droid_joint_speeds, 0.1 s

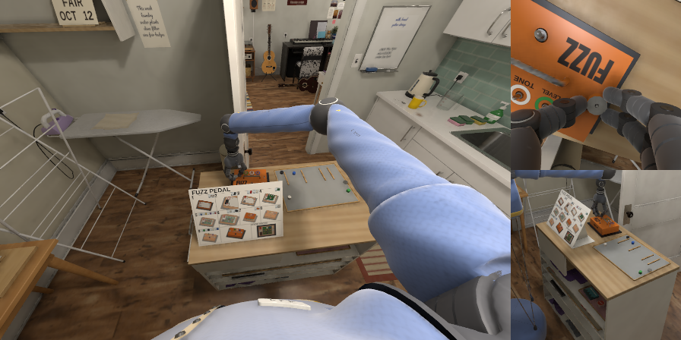R joints 82 13 -105 74 -72 -3 44, 839 16 81, 0 0 -100, -30 95 0, 18, tips 0 -22 175, 15 18 177, -15 18 177. Torso joints 872. Base. Camera 139 -15 868, 68 -9 -73, -13 -99 0

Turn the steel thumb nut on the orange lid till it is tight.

[0.13, -0.06, -0.26, 0.00, 0.18, 0.18, -1.72, 0.87, 0.000, 0.000, 0.000, 0.000, 0.000, 0.000, 0.000, 0.000, 0.000, 0.000, 0.000, 0.000, 0.00]
